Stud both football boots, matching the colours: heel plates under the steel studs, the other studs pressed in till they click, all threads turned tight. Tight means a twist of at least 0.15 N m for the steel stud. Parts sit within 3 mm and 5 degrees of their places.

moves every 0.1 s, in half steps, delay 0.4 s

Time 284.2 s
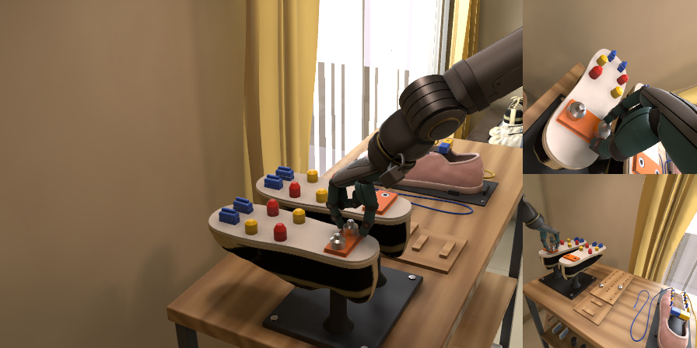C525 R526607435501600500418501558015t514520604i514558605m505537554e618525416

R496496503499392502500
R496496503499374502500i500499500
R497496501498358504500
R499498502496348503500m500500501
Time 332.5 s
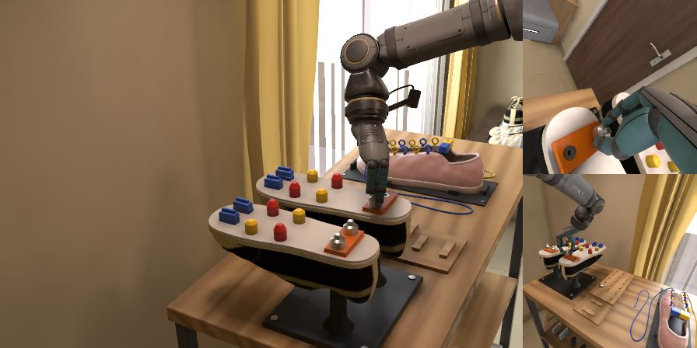C525 R537606454500600500484500401007t511525604i515553605m506536557e605540449

R503498504500646500500
R505498503502628501500m500501499
R505498503501606503500
R504498502501592503500
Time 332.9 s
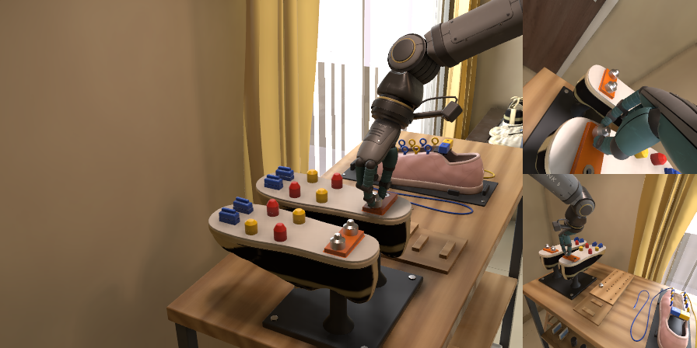C525 R537606454501600500420501440007t512525604i515553605m506536554e617529440

R504498502499582502500
R502498501500580500500t504515495
R502498501500578500500
R502498501501578498500
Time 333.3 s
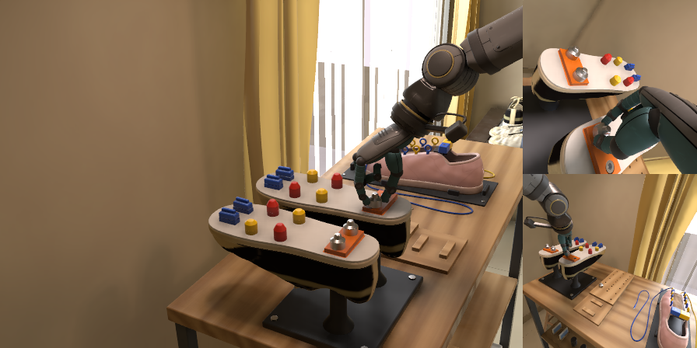C525 R537606454501600500400501505007t513526603i515554606m506537553e626524428

R502500501503590499500
R502500501503610499500
R501498503503630499500
R501498503504644500500
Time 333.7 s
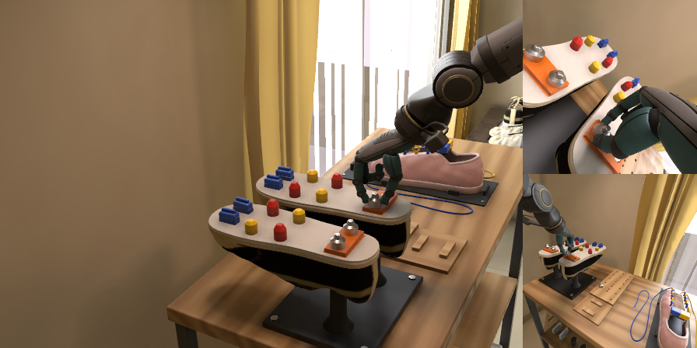C525 R537606454500600499412501547007t514527604i515554606m506537553e628523424

R501498503504650497500
R501498503504652497500
R502498501504652497500
R502500501503652499500
